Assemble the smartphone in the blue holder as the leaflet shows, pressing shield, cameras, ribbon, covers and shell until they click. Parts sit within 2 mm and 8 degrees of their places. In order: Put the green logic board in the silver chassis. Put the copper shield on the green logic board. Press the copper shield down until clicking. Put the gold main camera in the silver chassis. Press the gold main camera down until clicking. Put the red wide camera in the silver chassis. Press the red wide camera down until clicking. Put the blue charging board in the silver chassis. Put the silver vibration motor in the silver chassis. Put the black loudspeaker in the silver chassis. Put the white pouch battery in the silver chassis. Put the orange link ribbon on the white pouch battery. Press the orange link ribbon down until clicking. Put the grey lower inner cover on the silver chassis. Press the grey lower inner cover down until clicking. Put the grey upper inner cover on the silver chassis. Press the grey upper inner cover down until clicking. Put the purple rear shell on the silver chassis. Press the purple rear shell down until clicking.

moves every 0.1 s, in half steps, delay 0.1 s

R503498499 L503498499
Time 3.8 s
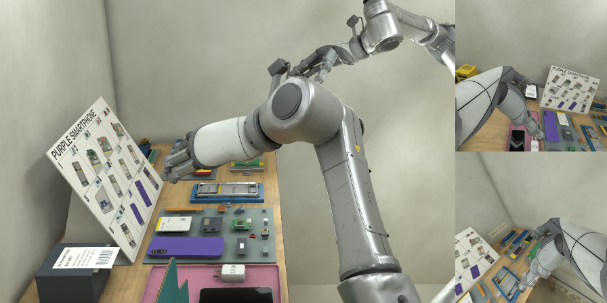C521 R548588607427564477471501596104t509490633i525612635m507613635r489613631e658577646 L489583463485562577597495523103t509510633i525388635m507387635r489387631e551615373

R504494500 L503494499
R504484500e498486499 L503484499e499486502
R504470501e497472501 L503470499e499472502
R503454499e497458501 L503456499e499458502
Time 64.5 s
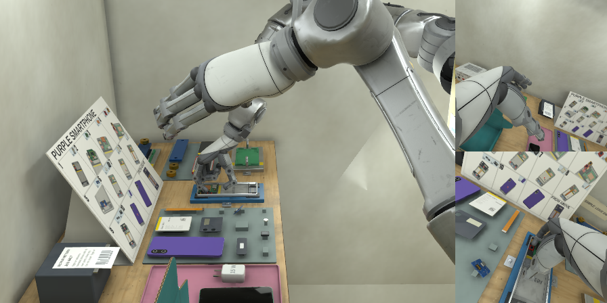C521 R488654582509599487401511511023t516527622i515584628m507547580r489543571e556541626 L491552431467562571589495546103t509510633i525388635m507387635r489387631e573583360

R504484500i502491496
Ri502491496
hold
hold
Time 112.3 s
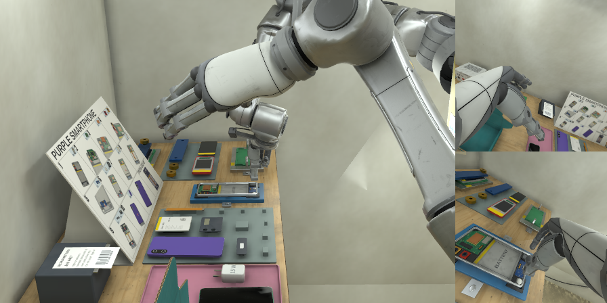C521 R512651594485599505505495600007t517534623i518567624m507547580r489544571e544537612 L491552431467562571589495546103t509510633i525388635m507387635r489387631e573583360

R506504500493472497500
R508504501493468497500
R507504498492468499500
R507504498492466499500
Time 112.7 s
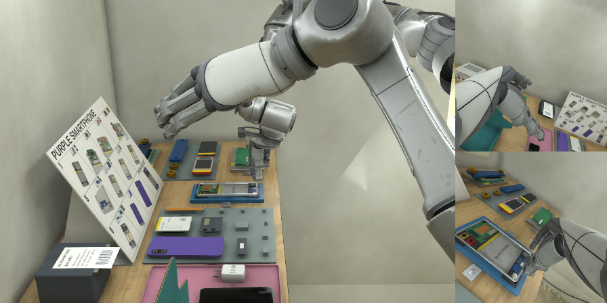C521 R513652593486599498485500599007t517534623i518567624m507547580r489544571e549538617 L491552432467562571589495546103t509510633i525388635m507387635r489387631e573583360

R506506500493466497500
R506506500493466497500e529504532
R504506500493466497500e533512538
R504506501493466495500
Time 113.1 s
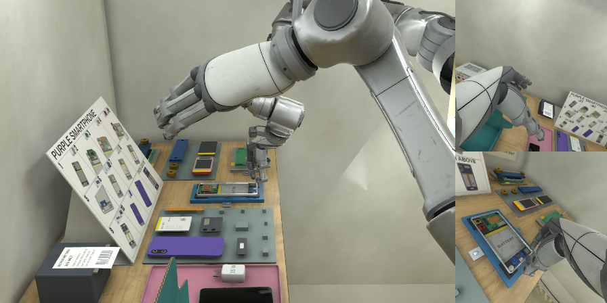C521 R514653592490599489461506592007t517534623i518567624m507547580r489544571e554537623 L491552431467562571589495546103t509510633i525388635m507387635r489387631e573583360

R501506503493466495500
R500506500493468495500
R500506500495472496500
R501502503497482497500
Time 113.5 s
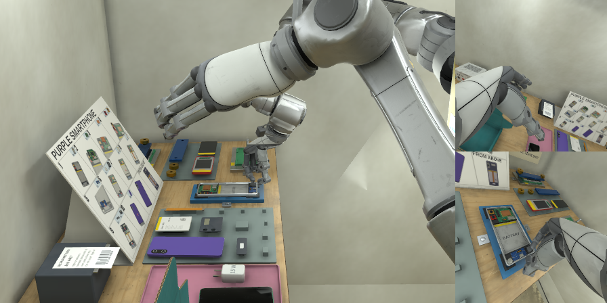C521 R514655592497599483441512580007t517534623i518567624m507547580r489544571e560537628 L491552432467562571589495546103t509510633i525388635m507387635r489387631e573583360

R501500503496490499500
R502502501498494499500
R503506499
R503508499
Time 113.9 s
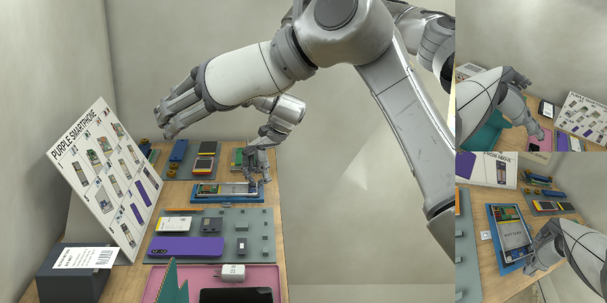C521 R514656592500598481435514575007t517534623i518567624m507547580r489544571e562537630 L491552432467562571589495546103t509510633i525388635m507387635r489387631e573583360

R503508499
R502508501i500501500
R502510501i500502501
hold
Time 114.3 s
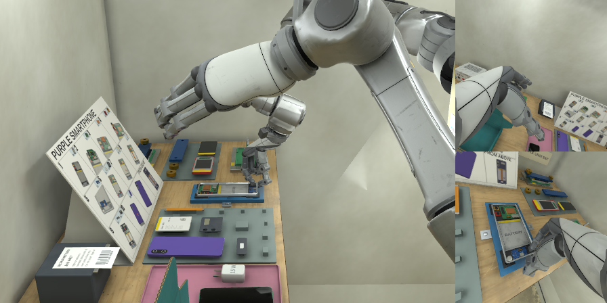C521 R514657593500598482435514575006t517534623i519565622m507547580r489544571e561538629 L491552432467562571589495546103t509510633i525388635m507387635r489387631e573583360

R503508499i499504503
R501508496i499505503
hold
R502508494i498506504
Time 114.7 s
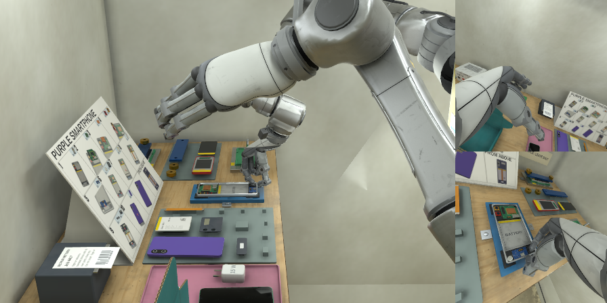C521 R514657592499598482435513575005t517534623i519564622m507547580r489544571e561538629 L491552431467562571589495546103t509510633i525388635m507387635r489387631e573583360

R502508494i498507504
Ri498508504
R503506499
R503498499i498509505
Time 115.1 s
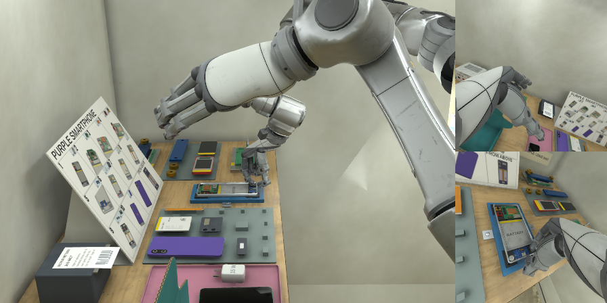C521 R514657591499598482435513575006t517534623i519565622m507547580r489544571e560538629 L491552431467562571589495546103t509510633i525388635m507387635r489387631e573583360

R504490500
R504484500i498508504
R504482501
R502482501i500499500
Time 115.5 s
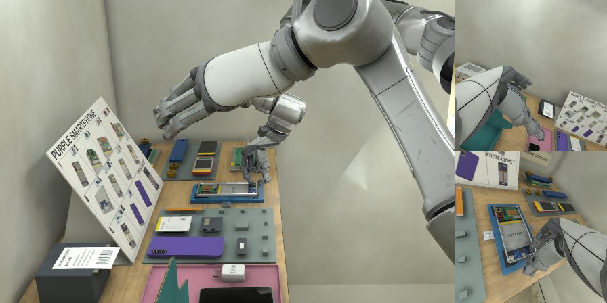C521 R514655591500598482435514575010t517534623i517573627m507547580r489544571e561537629 L491552432467562571589495546103t509510633i525388635m507387635r489387631e573583360

R502484501i501495498
Ri501494497
hold
hold
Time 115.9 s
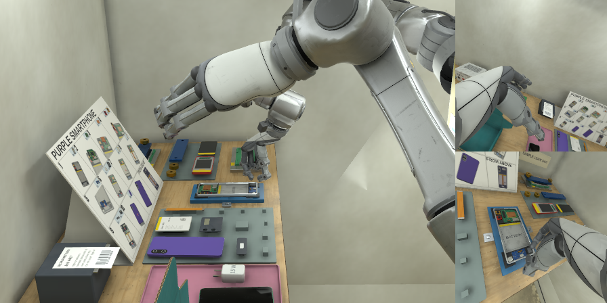C521 R514652591500598482435514575008t517534622i518568624m507547580r489544571e563535630 L491552432467562571589495546103t509510633i525388635m507387635r489387631e573583360

hold
R503498499
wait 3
R501490498502498505500t500497500i500503500
R496482494504494512500t499493500i499506500
R485474482508488518500t499490500i499509500
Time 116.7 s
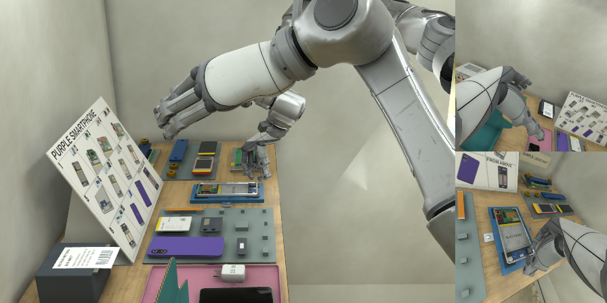C521 R514652591499598482435513575008t517533622i518569624m507547580r489544571e563535630 L491552432467562571589495546103t509510633i525388635m507387635r489387631e573583360

R473470469509482521500t498489500i498510500
R461472456511480521500t498489501i499510501e463498467
R454480451512480524500t498489505i500510505e455504462
R452486450512480526500t498490508i500511508e455512462
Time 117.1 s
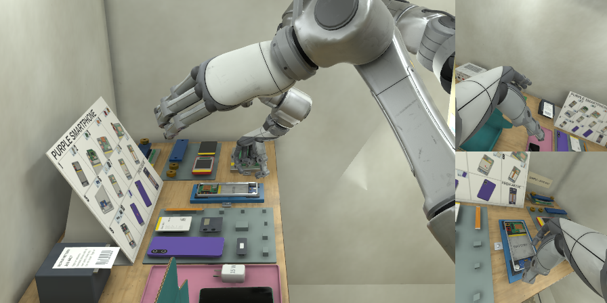C521 R508646586487598488426499567027t515521623i516581624m507547580r489544571e560534627 L491552432467562571589495546103t509510633i525388635m507387635r489387631e573583360

R454488451511480528500t497490509i500507508e456520462
R454490451512480526500t498491506i500510506e456522462
R454494451511480523500t498492503i500510503e457522461
R452496452509480521500t498491501i500510501e460520459
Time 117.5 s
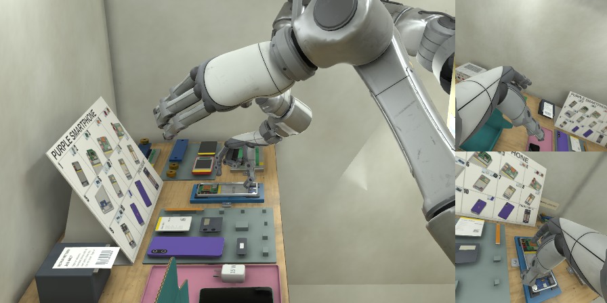C521 R497644575471595493419479554047t512507633i516594634m507547580r489544571e551537619 L491552432467562571589495546103t509510633i525388635m507387635r489387631e573583360

R450498451508482518500t499493500
R447498453508482507500
R447500453508480495500
R447498453507480488500
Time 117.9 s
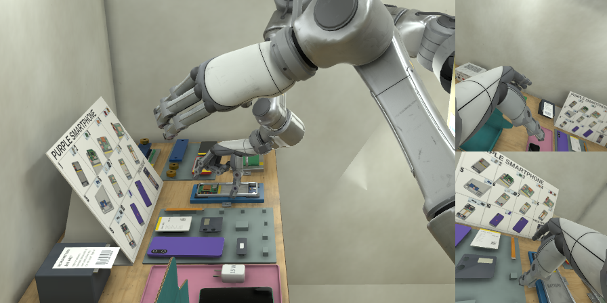C521 R485643565462592495415467541061t510498634i516604635m507547580r489544571e543540611 L491552431467562571589495546103t509510633i525388635m507387635r489387631e573583360

R447500453506480483500
R447502453507480481500
R445504452508480479500
R447508454508480479500e471488429
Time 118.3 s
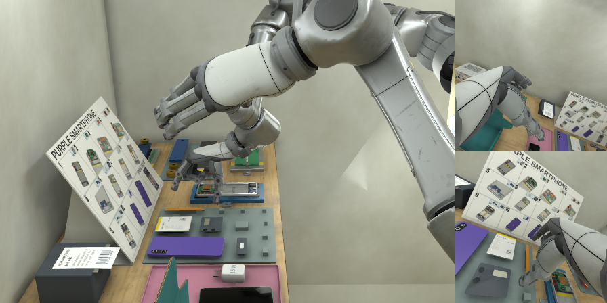C521 R474644555474596495407476526061t510498634i516604635m507547580r489544571e538536601 L491552431467562571589495546103t509510633i525388635m507387635r489387631e573583360

R451510458508480479500
R461512466507480481500e479504447
R471514474504482482500e485518471
R485514488504488484500e489528489
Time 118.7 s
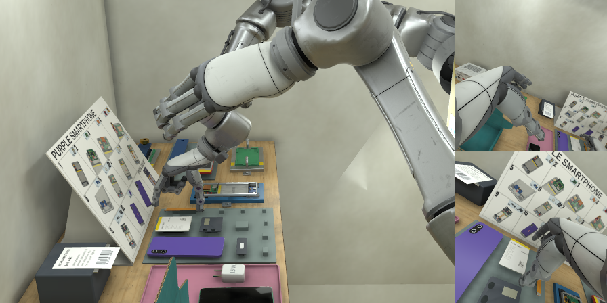C521 R464647546489599499401489511061t510498634i516604635m507547580r489544571e533535588 L491552431467562571589495546103t509510633i525388635m507387635r489387631e573583360

R494510498502492488500e494520498
R499506502500496494500
hold
hold
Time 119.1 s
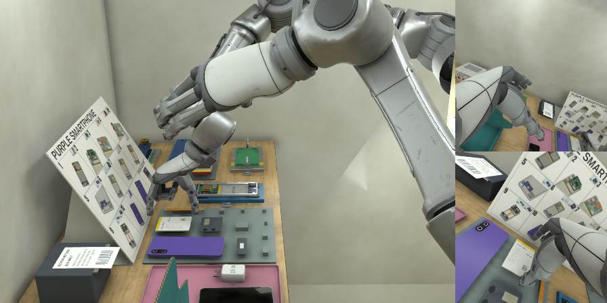C521 R462650544498600500400498505061t510498634i516604635m507547580r489544571e531538587 L491552431467562571589495546103t509510633i525388635m507387635r489387631e573583360

R504498501
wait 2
R504506495
R506516489
R506524489
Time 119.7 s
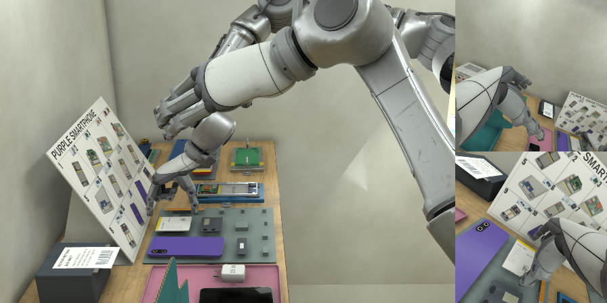C521 R462650544498600500400498505061t510498634i516604635m507547580r489544571e531538586 L491552431467562571589495546103t509510633i525388635m507387635r489387631e573583360

R505526493
R503522497
R503512499
hold
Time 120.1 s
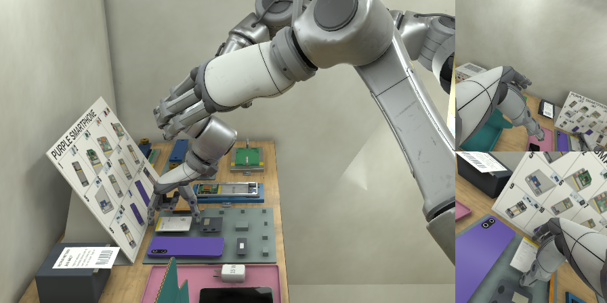C521 R462655542498600500400498505061t510498634i516604635m507547580r489544571e530542584 L491552431467562571589495546103t509510633i525388635m507387635r489387631e573583360

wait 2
Rt500503500i500497500
Rt501504500i500495500
Rt501504500i500495500
Rt501504500i500495500
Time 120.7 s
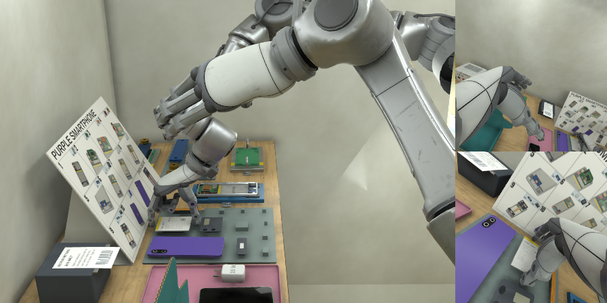C521 R462656542498600500400498505057t510501634i516601635m507547580r489544571e530543584 L491552431467562571589495546103t509510633i525388635m507387635r489387631e573583360

Rt501504500i500495500
Rt499500500i500499500
Rt500504500i500496500r500500499
Rt500509501i500491501m500500497r500500497
Rt500513501i500489501
Rt500512500m500500496r500500497
Rt500512500i501488500m500500497r500500497
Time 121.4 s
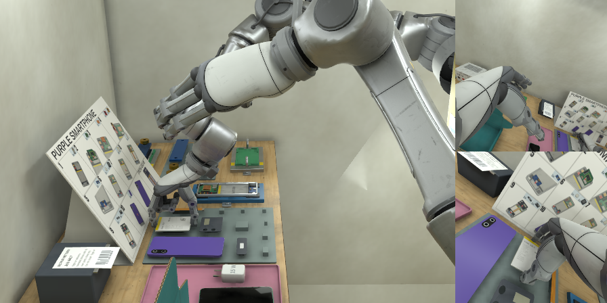C521 R462656542498600500400498505051t511504634i516597636m507547577r489544568e530543584 L491552431467562571589495546103t509510633i525388635m507387635r489387631e573583360

R504494501t500512500m500500497r500500497
R504488501t500512500m500500497r500501497
R502482501t500512500m500500497r500501497
R502478501t500512500m500500497r500501497
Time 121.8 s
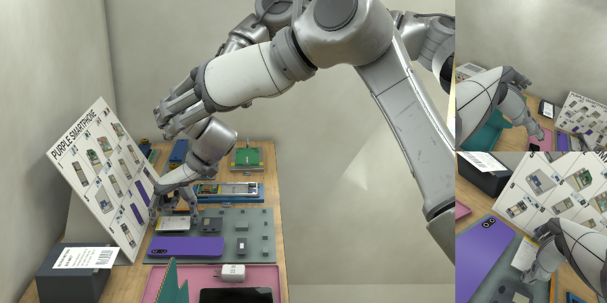C521 R462655542498600500400498505051t511504634i517596636m507547574r489544565e530542585 L491552431467562571589495546103t509510633i525388635m507387635r489387631e573583360

R502474501t500512500m500500497r500501497
R504478501t500512500m500500497
Rt500512500m500501498r500501498
Rt500512500m500501498r500501499
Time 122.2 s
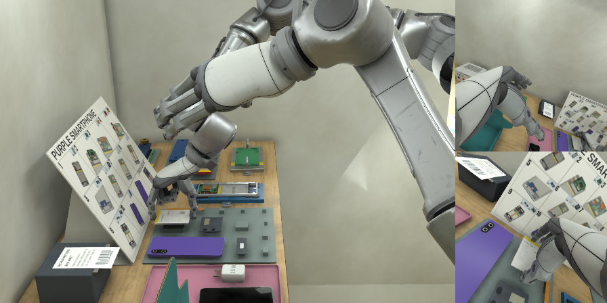C521 R462651542498600500400498505051t511504634i517596636m507547570r489545561e531539585 L491552431467562571589495546103t509510633i525388635m507387635r489387631e573583360

Rt500512500m500501499
Rt500512500m500501499
R504494506t500512500
R510484512500502500500t500512500
R522478527t500512500
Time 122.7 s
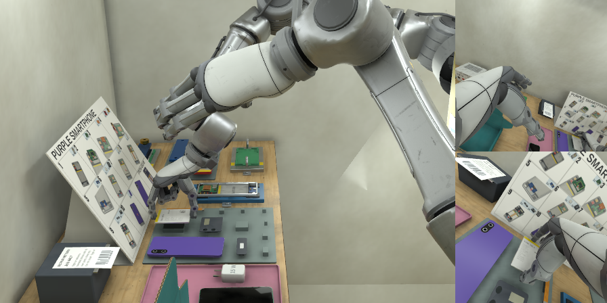C521 R462650542498600500400498505052t511504634i517596636m507549568r489546560e531538586 L491552431467562571589495546103t509510633i525388635m507387635r489387631e573583360

R539476549t500512500
R551480568t500512500
R561486578t500512500
R564492581t500512500
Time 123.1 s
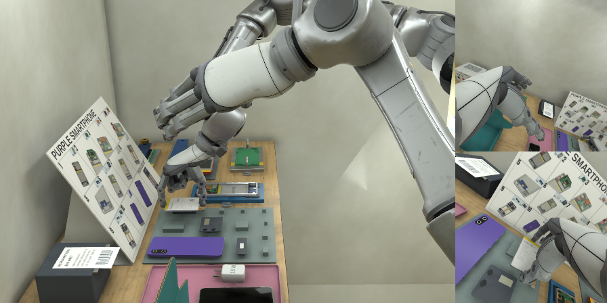C521 R469646551498600500400498506052t511504634i517596636m507549568r489546560e536533595 L491552431467562571589495546103t509510633i525388635m507387635r489387631e573583360

R565498582t500512500
R565502584503500499500t500512500e551508581
R563506583t500512500
R562510581t500512500
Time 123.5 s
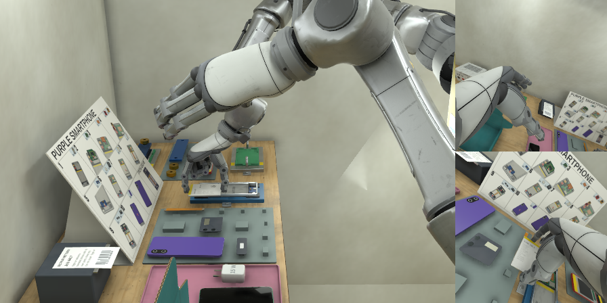C521 R482645568498600501400498505052t511504634i517596636m507549568r489546560e546531612 L491552431467562571589495546103t509510633i525388635m507387635r489387631e573583360

R559516576t500512500i500489500e555518565
R553522565501502498500t500512500e550528559
R541526551t500512500
R526524533t500512500
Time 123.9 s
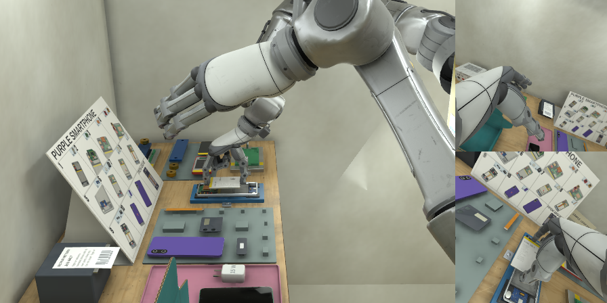C521 R494649583498600501400498506052t511504634i516596636m507549568r489546560e559535627 L491552432467562571589495546103t509510633i525388635m507387635r489387631e573583360

R513518516502500501500t500512500
R506510502t500512500
R503504499t500512500
Rt500512500
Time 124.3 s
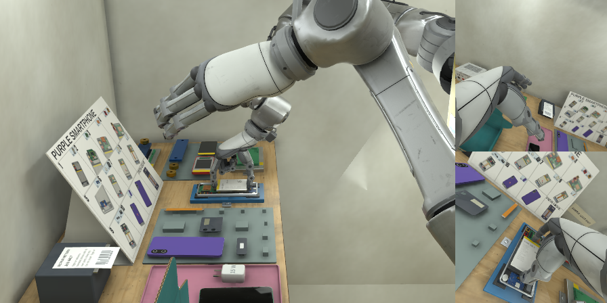C521 R498653588498600502400498506052t511504634i516596635m507549568r489546560e562538630 L491552432467562571589495546103t509510633i525388635m507387635r489387631e573583360

Rt500512500
Rt500512500
Rt500512500
Rt500512500
Rt500512500
Rt500512500
Rt500512500
Rt500512500
Rt500512500
R504500500498500499500t500512500
R506502500t500512500
R504504500t500512500
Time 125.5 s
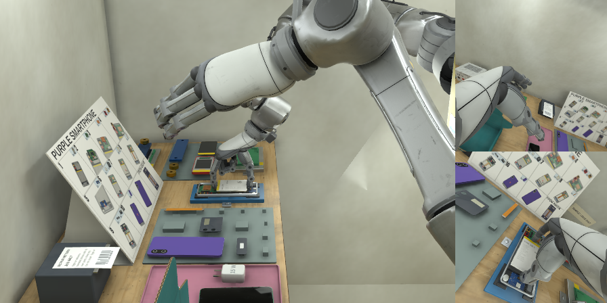C521 R498653588498600502400498506052t511504634i516596635m507549568r489546560e561538630 L491552432467562571589495546103t509510633i525388635m507387635r489387631e573583360

Rt500512500
R502500501t500512500
Rt500512500
Rt500512500
Rt500512500
Rt500506500i501494500
Rt500499500i500499500
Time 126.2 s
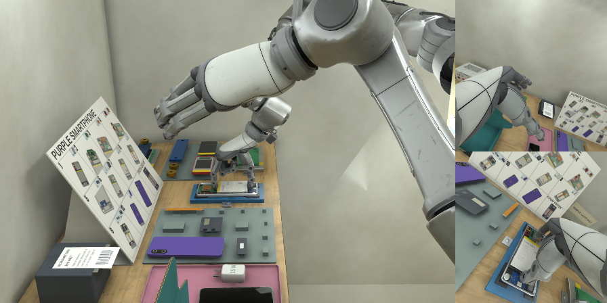C521 R498654588498600501400498506052t511504634i516596635m507549568r489546560e562539630 L491552432467562571589495546103t509510633i525388635m507387635r489387631e573583360

Ri500501500
hold
Rt500499500i500501500
Ri500501500
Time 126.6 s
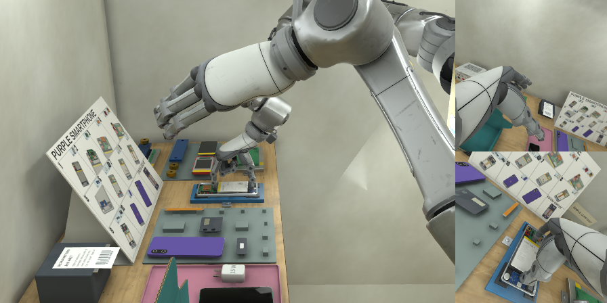C521 R498654588498600501400498506055t511502634i516598635m507549568r489546560e562539630 L491552432467562571589495546103t509510633i525388635m507387635r489387631e573583360

Rt500498500i500502500
Ri500502500
hold
Rt500498500
R503496499
R503494499
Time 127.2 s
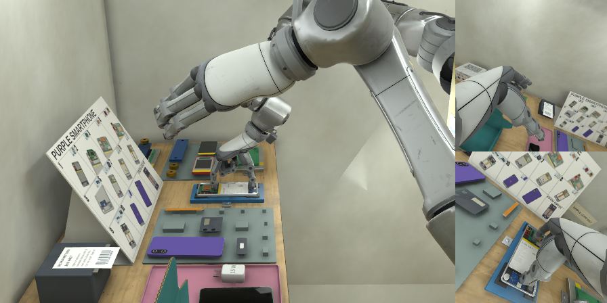C521 R498654588499600501400498506057t510501634i516600635m507549568r489546560e561539630 L491552432467562571589495546103t509510633i525388635m507387635r489387631e573583360

R502486501
R502476501
R502472501i500501500m500499502r500499502
R503478499t500501500m500499506r500498505
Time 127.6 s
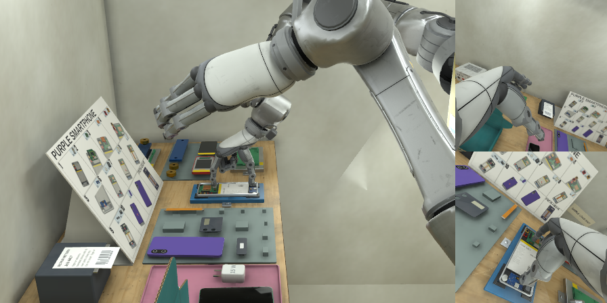C521 R498651588498600501400498506058t510500634i516600635m507549568r489546560e563537630 L491552432467562571589495546103t509510633i525388635m507387635r489387631e573583360

R502486501m500499506r500499506
R502494501m500500507r500499506
Rm500500506r500499506
Rm500500505
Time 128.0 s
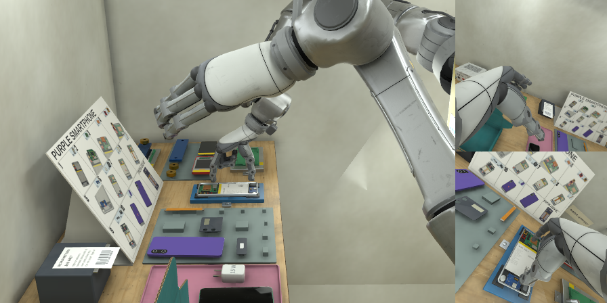C521 R498649588498600501400498506057t510501634i516601635m507547576r489544568e564535631 L491552432467562571589495546103t509510633i525388635m507387635r489387631e573583360

hold
hold
R503496499499504504500t501503500i500496500m500500501
R500492496499510508500t501507500i500493499
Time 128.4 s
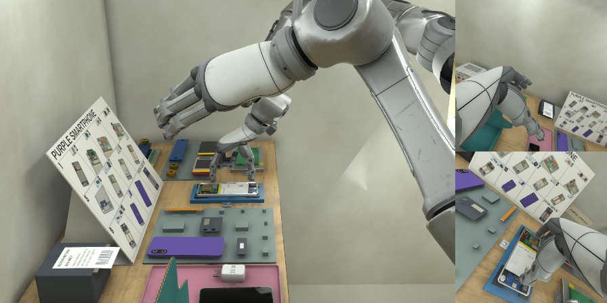C521 R498649588498600501400498507057t510501634i516601635m507547579r489544571e564535631 L491552432467562571589495546103t509510633i525388635m507387635r489387631e573583360

R497490490500520511500t502509496i500490495
R493488485500528513500t502510493i500490492
R489490479498532516500t503510490i500491490
R487492478497534518500t502510492i500491493
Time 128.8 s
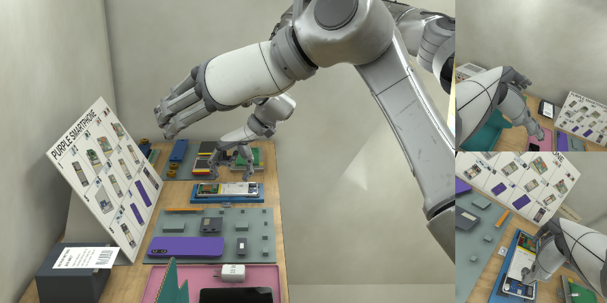C521 R496647586490600501403490522038t513513629i516587629m507547580r489544571e563538631 L491552432467562571589495546103t509510633i525388635m507387635r489387631e573583360

R487496478495534519500t502510496i501491497
R488496476494534521500t501508498i501490499e459528472
R488498476494534521500i501490500
R488498476493532519500i501489500
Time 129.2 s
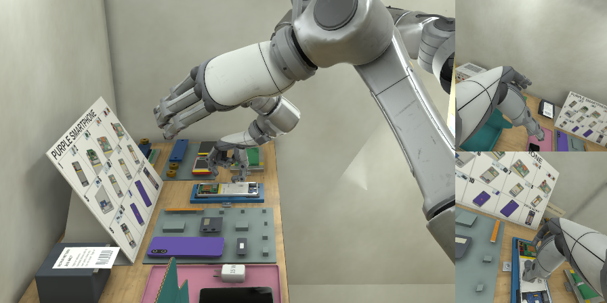C521 R492646580475597502416477549019t515525622i517573624m507547580r489544571e554545625 L491552432467562571589495546103t509510633i525388635m507387635r489387631e573583360

R487500478491532518500t501503500i501495500
R487500478489532517500t501506500i501495500
R487500478488532515500t501508500
R485500477489532513500t501504500i500498500
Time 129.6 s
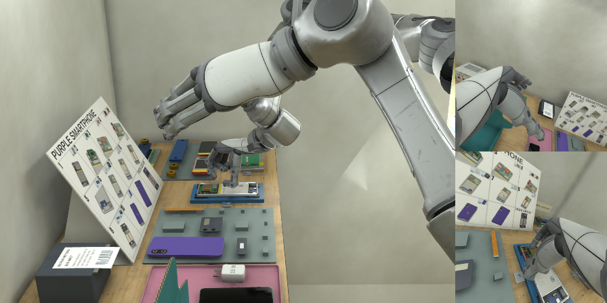C521 R489646576465594501430473566011t516530622i519566624m507547580r489544571e549550621 L491552432467562571589495546103t509510633i525388635m507387635r489387631e573583360

R483502477487532506500t501504500
R482502478485532499500t500501500i500498499
R482500478485532494500t500504499i501495498m500500498r500500498
R482502478488532491500t500502500i500501500m499500500r500500501
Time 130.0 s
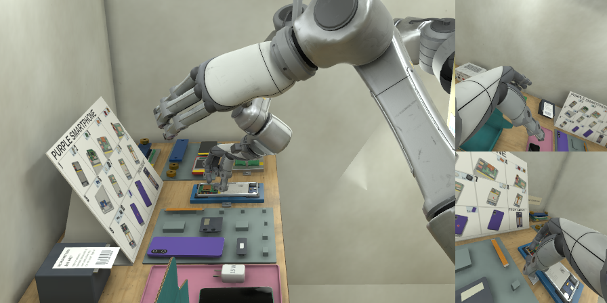C521 R485646571463593501449478583006t517534622i519564623m507547580r489544571e544556615 L491552431467562571589495546103t509510633i525388635m507387635r489387631e573583360

R482502478489532489500i500499500r500500501
R482504478490532488500i499503501m500500501
R482506478490532488500
R482506478490532486500
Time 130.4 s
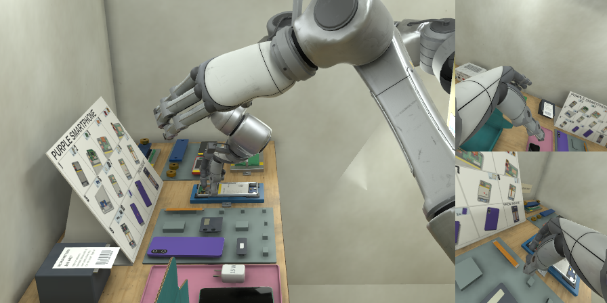C521 R481647566471596501469489594004t517536622i519565623m507547580r489544571e539559608 L491552431467562571589495546103t509510633i525388635m507387635r489387631e573583360

R484508481492534486500
R485510482494534487500
R490512488498532489500
R494512493498528489500
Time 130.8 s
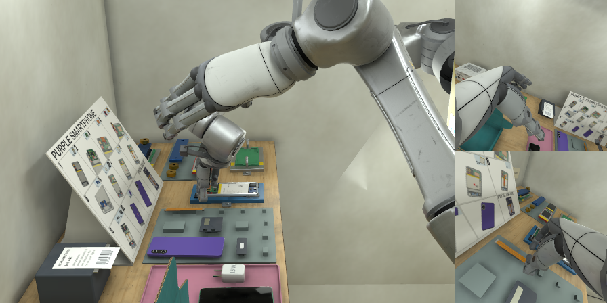C521 R477650562481598503492496600004t517536622i518566624m507547580r489544571e534564600 L491552431467562571589495546103t509510633i525388635m507387635r489387631e573583360

R497508497499518491500
R500504500498510493500
R502500501500504496500
hold
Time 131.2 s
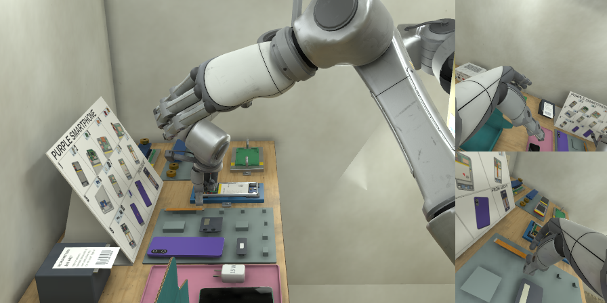C521 R477652562487599504504497600004t517536622i518566624m507547580r489544571e532568594 L491552431467562571589495546103t509510633i525388635m507387635r489387631e573583360

hold
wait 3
R495508502
R488516504
R488526504
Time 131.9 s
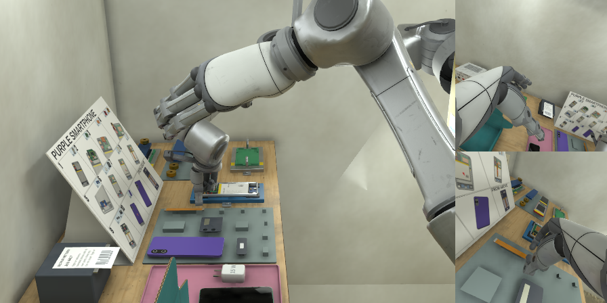C521 R476652562488599504504497600004t517536622i518566624m507547580r489544571e532568593 L491552431467562571589495546103t509510633i525388635m507387635r489387631e573583360

R491528501
R497522501
R499512502
hold
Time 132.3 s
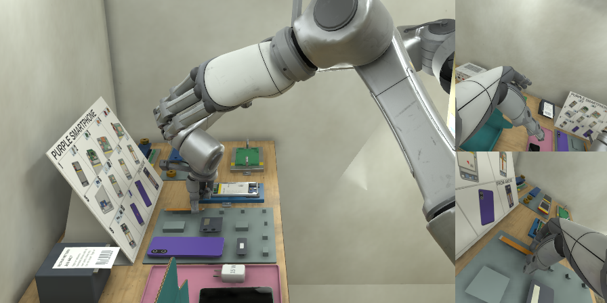C521 R474658562488599504504496600004t517536622i518566624m507547580r489544571e531572591 L491552431467562571589495546103t509510633i525388635m507387635r489387631e573583360

hold
Rt500501500i500499500
Rt501504500i501495500
hold
Rt500504500
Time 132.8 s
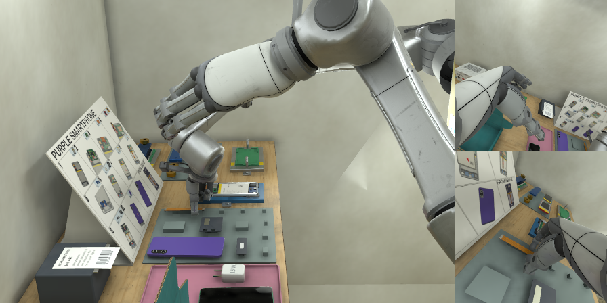C521 R474658562488599504504496600002t517537622i519564624m507547580r489544571e531572591 L491552431467562571589495546103t509510633i525388635m507387635r489387631e573583360

Rt500502500i500498499m500500499r500500499
Rm500500498r500500498
Ri500498499m500500497r500500497
hold
